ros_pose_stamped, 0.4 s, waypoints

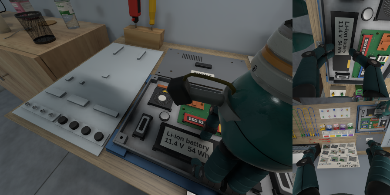R 398 -388 484, 0 0 -100, 0 100 0, 126, tips 0 -75 146, 12 74 147, -12 74 147. L 267 -45 42, 0 0 -100, 100 -1 0, 36, tips 0 28 146, 12 -26 147, -12 -26 147. Base. Head 22 49. Camera 179 29 237, 61 24 -75, 37 -93 0
right_pose: {position: {x: 0.3977, y: -0.3880, z: 0.4845}, orientation: {x: 0.000, y: 1.000, z: 0.000, w: 0.001}}
right_gripper: {position: 0.1261}
right_thumb: {thumb_x: 0.0000, thumb_y: -0.0749, thumb_z: 0.1456}
right_index: {index_x: 0.0115, index_y: 0.0736, index_z: 0.1467}
right_middle: {middle_x: -0.0115, middle_y: 0.0736, middle_z: 0.1467}
left_pose: {position: {x: 0.2666, y: -0.0450, z: 0.0423}, orientation: {x: -0.709, y: -0.705, z: 0.000, w: 0.001}}
left_gripper: {position: 0.0362}
left_thumb: {thumb_x: 0.0000, thumb_y: 0.0277, thumb_z: 0.1459}
left_index: {index_x: 0.0115, index_y: -0.0257, index_z: 0.1468}
left_middle: {middle_x: -0.0115, middle_y: -0.0256, middle_z: 0.1471}
base: {forward: 0.0000, left: 0.0000, turn_left: 0.000}
head: {pan: 0.379, tilt: 0.851}

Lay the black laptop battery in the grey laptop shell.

right_pose: {position: {x: 0.3976, y: -0.3880, z: 0.4845}, orientation: {x: 0.001, y: 1.000, z: 0.001, w: 0.002}}
left_pose: {position: {x: 0.2665, y: -0.0455, z: 0.0410}, orientation: {x: -0.709, y: -0.705, z: 0.001, w: -0.003}}
left_gripper: {position: 0.0331}
left_thumb: {thumb_x: 0.0000, thumb_y: 0.0282, thumb_z: 0.1454}
left_index: {index_x: 0.0115, index_y: -0.0272, index_z: 0.1463}
left_middle: {middle_x: -0.0115, middle_y: -0.0271, middle_z: 0.1466}
base: {forward: 0.0001, left: 0.0000, turn_left: 0.000}
